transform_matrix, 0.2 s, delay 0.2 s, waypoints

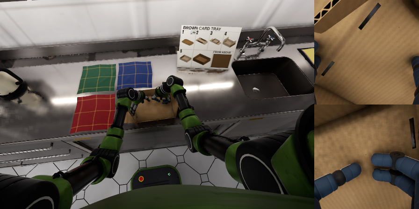R 588 -113 5, 0 0 -100, -24 -97 0, 13, tips 0 -16 129, 12 14 131, -12 14 131. L 567 34 16, 0 0 -100, 57 -82 0, 126, tips 0 75 146, 12 -74 147, -12 -74 147. Base. Camera 97 -11 873, 48 -7 -88, -15 -99 0
right matrix: 0.971 -0.238 -0.003 0.588 -0.238 -0.971 -0.003 -0.113 -0.002 0.004 -1.000 0.005; gripper: 0.013; thumb: 0.000 -0.016 0.129; index: 0.012 0.014 0.131; middle: -0.012 0.014 0.131
left matrix: 0.821 0.571 0.002 0.567 0.571 -0.821 0.002 0.034 0.002 0.000 -1.000 0.016; gripper: 0.126; thumb: 0.000 0.075 0.146; index: 0.012 -0.074 0.147; middle: -0.012 -0.074 0.147
base: 0.000 0.000 0.000

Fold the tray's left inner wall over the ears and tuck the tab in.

right matrix: 0.969 -0.249 0.001 0.588 -0.249 -0.969 -0.006 -0.113 0.002 0.005 -1.000 -0.006; thumb: 0.000 -0.015 0.129; middle: -0.012 0.014 0.130
left matrix: 0.819 0.574 -0.002 0.566 0.574 -0.819 0.000 0.035 -0.002 -0.002 -1.000 0.010; thumb: 0.000 0.074 0.146; index: 0.012 -0.072 0.147; middle: -0.012 -0.072 0.147
